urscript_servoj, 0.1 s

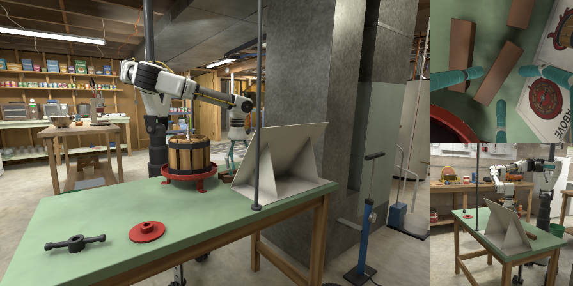R joints 80 40 -97 78 -93 74 -92, 572 -168 52, -3 4 -100, 66 -75 -5, 57, tips 0 -35 199, 30 17 199, -30 17 199. Torso joints 382. Base. Camera 865 -1029 342, -41 89 -18, 91 42 -1
servoj([1.3883, 0.6897, -1.6922, 1.3578, -1.6258, 1.2874, -1.6141])
rq_move(172)
set_thumb([0.000, -0.035, 0.199])
set_index([0.030, 0.017, 0.199])
set_middle([-0.030, 0.017, 0.199])
set_torso([0.382])
set_base([0.000, 0.000, 0.0000])

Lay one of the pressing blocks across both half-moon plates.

servoj([1.3658, 0.6838, -1.6964, 1.3443, -1.6351, 1.2653, -1.6103])
rq_move(169)
set_thumb([0.000, -0.037, 0.199])
set_index([0.031, 0.018, 0.199])
set_middle([-0.031, 0.018, 0.199])
set_base([0.000, 0.000, -0.0002])
